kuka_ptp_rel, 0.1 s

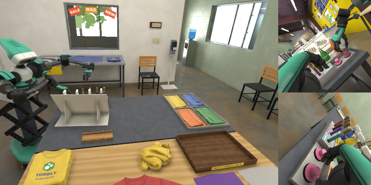R joints 90 30 -84 122 37 -88 60, 485 6 78, 21 -18 -96, 90 41 12, 41, tips 15 19 124, 24 75 126, 6 75 125, -10 40 66, -21 39 60. L joints 120 57 -122 59 -5 87 82, 559 304 162, 1 -50 -86, -3 86 -50, 48, tips 15 -15 124, 23 -78 125, 7 -79 125, -10 -40 67, -21 -39 60. Torso joints 186. Base. Camera 1382 -1326 806, -12 90 -41, 99 14 4

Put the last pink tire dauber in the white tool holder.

R: PTP_REL {A1 0.52, A2 0.11, A3 0.90, A4 0.61, A5 1.00, A6 -0.89, A7 -0.22}
R: GRIP(47.1)
R: SET_thumb({thumb_x 0.0, thumb_y -1.3, thumb_z 0.0})
R: SET_index({index_x 0.0, index_y 1.4, index_z 0.0})
R: SET_middle({middle_x 0.0, middle_y 1.4, middle_z 0.0})
L: PTP_REL {A1 0.40, A2 0.50, A3 -0.03, A4 0.68, A5 -0.24, A6 -0.12, A7 0.23}
L: GRIP(55.1)
L: SET_thumb({thumb_x 0.0, thumb_y 2.1, thumb_z 0.0})
L: SET_index({index_x 0.0, index_y -1.8, index_z 0.0})
L: SET_middle({middle_x 0.0, middle_y -2.1, middle_z 0.0})
